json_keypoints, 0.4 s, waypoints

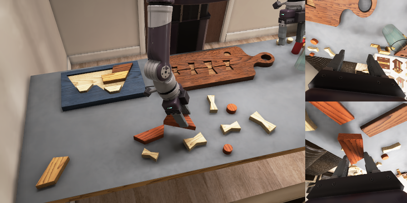R 563 -243 104, 20 39 -90, -89 45 0, 46. L 349 264 191, 40 0 -92, 0 100 0, 68. Base. Camera 1087 -474 828, -65 15 -75, 23 97 -1
{"right": {"points": [539.2, -289.2, 212.4, 592.1, -257.6, 104.2, 533.1, -227.6, 104.4]}, "left": {"points": [300.5, 264.6, 300.9, 348.5, 308.6, 190.9, 348.5, 220.2, 191.1]}, "base": [0.0, 0.0, 0.000]}

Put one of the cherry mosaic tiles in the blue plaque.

{"right": {"points": [517.1, -291.3, 222.6, 573.0, -271.6, 114.6, 531.3, -233.7, 114.6]}, "left": {"points": [300.0, 264.8, 300.9, 348.1, 308.3, 190.6, 348.1, 219.9, 191.2]}, "base": [0.1, 0.6, 0.000]}
